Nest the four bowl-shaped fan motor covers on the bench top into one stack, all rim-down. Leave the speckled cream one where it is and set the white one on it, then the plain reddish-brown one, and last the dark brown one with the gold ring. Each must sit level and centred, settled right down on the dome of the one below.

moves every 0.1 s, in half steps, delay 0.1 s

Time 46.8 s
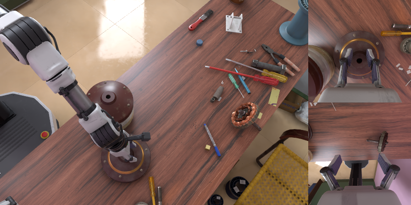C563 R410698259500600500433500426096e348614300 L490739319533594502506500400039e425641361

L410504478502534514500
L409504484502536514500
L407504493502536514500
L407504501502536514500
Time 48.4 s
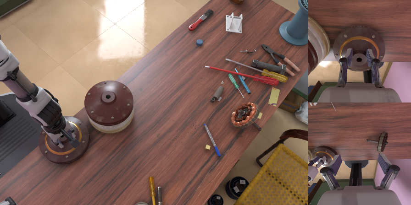C563 R410698259500600500433500426096e348614300 L431740332503600497431500428039e400615355

L469504541
L478502528503502503500
L487502516503502503500
hold
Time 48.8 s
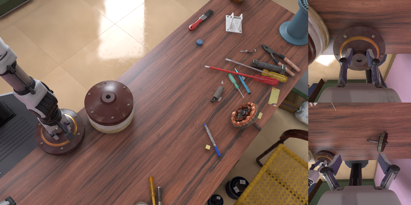C563 R410698259500600500433500426096e348614300 L426740339501600499429500430039e399613356

hold
hold
hold
L500494500498500500500
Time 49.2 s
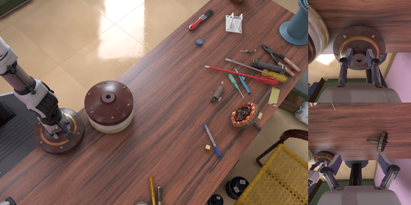C563 R410698259500600500433500426096e348614300 L426740339499600500428500430039e400613356

L503484503496498501500
L505470513489494507500
L509464527483490513500
L508466539474488519500
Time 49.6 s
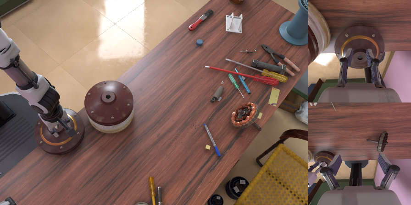C563 R410698259500600500433500426096e348614300 L427736341497600496430495429038e401610359

L508474547471486522503
L507484550467484523500
L503492551467484523512
L498498550466484521500
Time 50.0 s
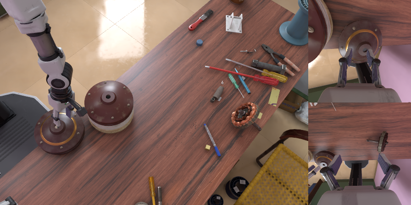C563 R410698259500600500433500426096e348614300 L429732350483595475440470426045e418606382

L495502547466484519510
L495506545465482517500
L493510543467482515500
L490514542467482515500
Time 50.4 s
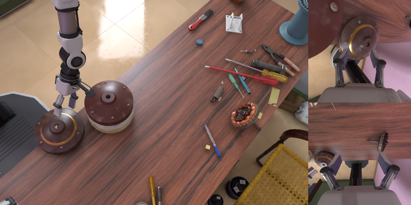C563 R410698259500600500433500426096e348614300 L429733359476584451454446430061e435613413

L488518540465482515500
L487520536465482515500
L486520535464482513500
L485520531464482513500
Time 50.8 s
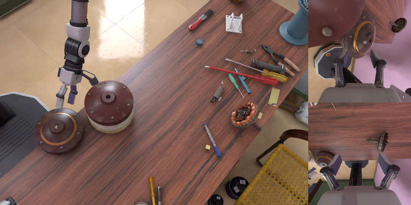C563 R410698259500600500433500426096e348614300 L427736366475567430468426441061e443631443

L482522527464480513500
L481524523464480511500
L480524520464480511500
L481524515464478511500
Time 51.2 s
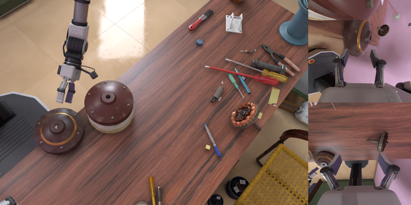C563 R410698259500600500433500426096e348614300 L424741372481546413482411457061e442649461

L483522513466478511500
L484524508465476509500
L482524503465476507500
L481524499465476507500
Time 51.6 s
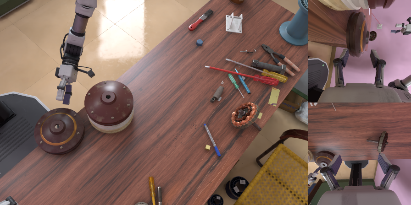C563 R410698259500600500433500426096e348614300 L422746374492523403493403477061e447659451

L484522494467478507500
L488516493473482507500
L490510492481486505500
L493502496488492503500
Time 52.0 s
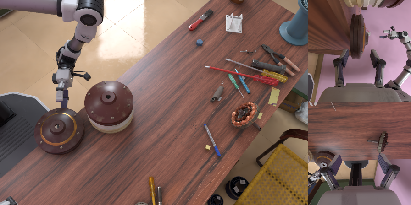C563 R410698259500600500433500426096e348614300 L419750373504504400500400496061e451676427

hold
L498498499
hold
hold
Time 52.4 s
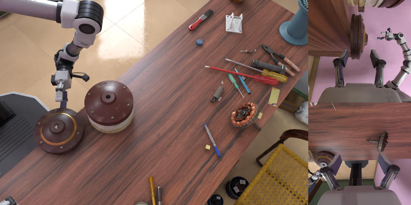C563 R410698259500600500433500426096e348614300 L419751373507500400500400500061e450681421

hold
hold
L500500498
hold
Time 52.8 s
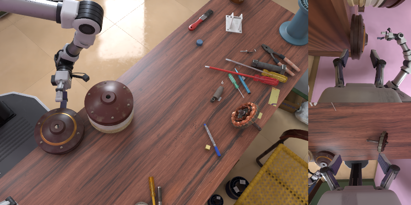C563 R410698259500600500433500426096e348614300 L419751373507500400501400500061e450681421

L500500498
hold
hold
hold
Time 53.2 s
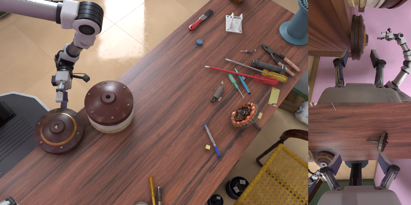C563 R410698259500600500433500426096e348614300 L419751372507500400501400500061e450681421

L498498490
L498498478
L500496459
L501496448
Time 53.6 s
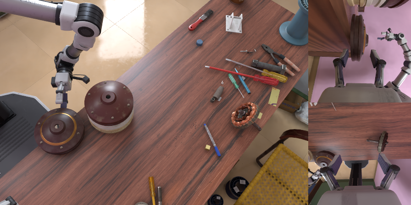C563 R410698259500600500433500426096e348614300 L419751370507500400501400500061e450681418

L501494448
L502492458500498498497
L502480475498498499500
L498466486496498499489
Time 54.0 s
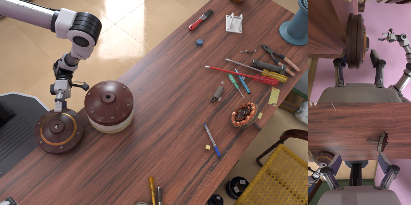C563 R410698259500600500433500426096e348614300 L420750360507500400500400500058e449680407

L498446492489500499500
L498432492485500498492
L498424486483500498500
L498422478485500500491
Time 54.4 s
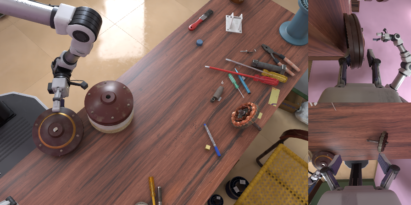C563 R410698259500600500433500426096e348614300 L420740359508493401499400507043e450674407

L500426469485500500500
L500432461485500498495
L501444456487502497500
L501452454489502499500
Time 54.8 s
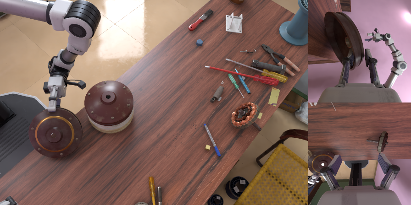C563 R410698259500600500433500426096e348614300 L421726352508484402499401516029e450665404

L500466461492500500500
L499476471
L498488486
L499494496500500500497
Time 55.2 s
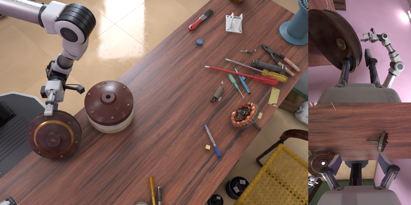C563 R410698259500600500433500426096e348614300 L421721345507480402499402520029e447660394

hold
L496498501500500500497
hold
hold
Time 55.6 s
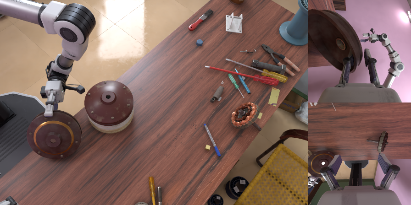C563 R410698259500600500433500426096e348614300 L421720345507479402499402520026e447659394

hold
hold
L498498500500500498474
hold
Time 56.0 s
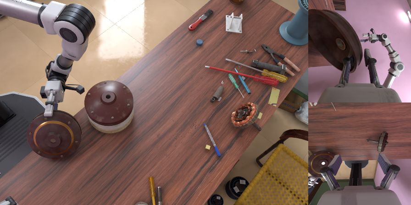C563 R410698259500600500433500426096e348614300 L421720345507480402499402520023e447659393

hold
hold
hold
hold
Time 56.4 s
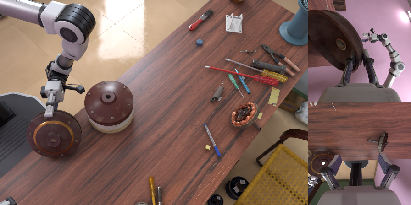C563 R410698259500600500433500426096e348614300 L421721345507480402498402520017e447659394

L503480497498502500500
L511460495498504500500
L526430497498506500500
L538412503498508499500
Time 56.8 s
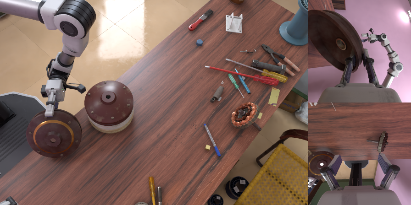C563 R410698259500600500433500426096e348614300 L423716344505480402499402520017e448656396

L551402512498508499500
L561404521498508499500
L570410532498508499500
L576418538496508499500
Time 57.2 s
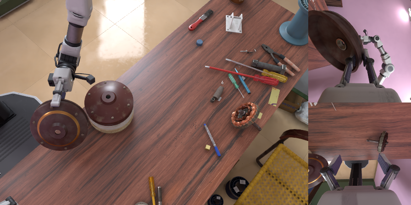C563 R410698259500600500433500426096e348614300 L433699347499481402501402519017e448638421

L577426544496508499500
L578432548496508499500
L582438553498508499500
L583446557496508499500
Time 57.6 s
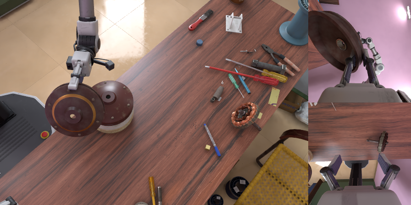C563 R410698259500600500433500426096e348614300 L449686355492481402502402519017e441634453

L581454560496510499500
L577464559496514499500
L559478547496514499500
L539488531496510501500
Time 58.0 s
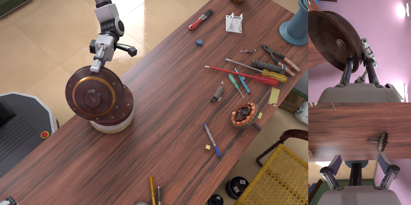C563 R410698259500600500433500426096e348614300 L465679366483481403503402519017e436639467

L516494513496506501500
hold
hold
hold
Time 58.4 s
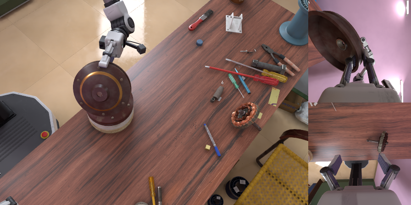C563 R410698259500600500433500426096e348614300 L469679369480480404504402520017e438638464

L494496501
hold
hold
L494494501
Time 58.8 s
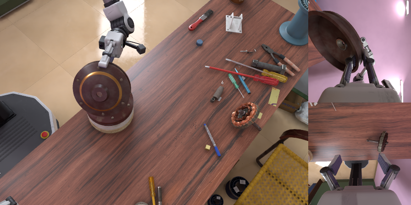C563 R410698259500600500433500426096e348614300 L469679369480480404504402520017e438638464

hold
hold
L494496501
hold
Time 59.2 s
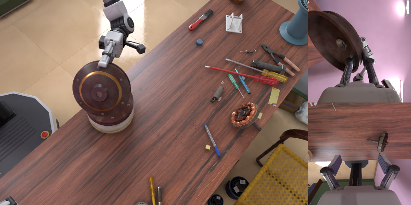C563 R410698259500600500433500426096e348614300 L469679369480480404504402520017e437638464

hold
L496508501
L497522503
L497546503
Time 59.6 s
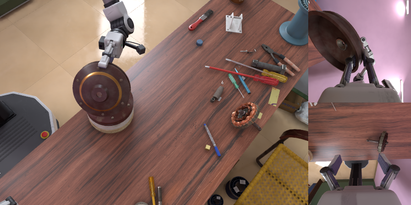C563 R410698259500600500433500426096e348614300 L469680369480480404504402520017e438638464

L499560502
L496562501498500500500
L496550499
L496530499
